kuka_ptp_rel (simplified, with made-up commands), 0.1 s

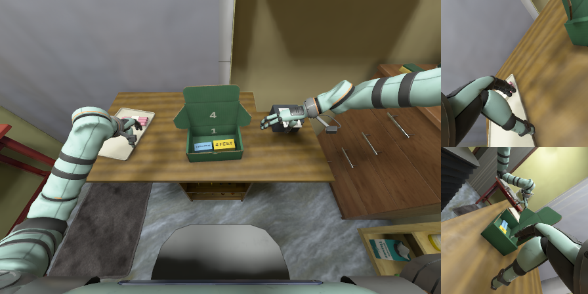R joints 110 70 -129 96 -3 45 50, 501 -201 895, 9 26 -96, 2 97 26, 81, tips 13 -10 103, 18 89 104, 3 89 105. L joints 23 42 -3 117 62 -107 57, 500 330 852, -1 10 -99, -100 -1 0, 70, tips 13 2 104, 18 -80 105, 3 -80 105. Torso joints 210. Base. Head 0 48. Camera 156 0 1317, 53 0 -85, 0 -100 0

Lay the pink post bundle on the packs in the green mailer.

L: PTP_REL {A1 1.43, A2 0.52, A3 0.31, A4 -4.22, A5 0.07, A6 2.83, A7 -3.57}
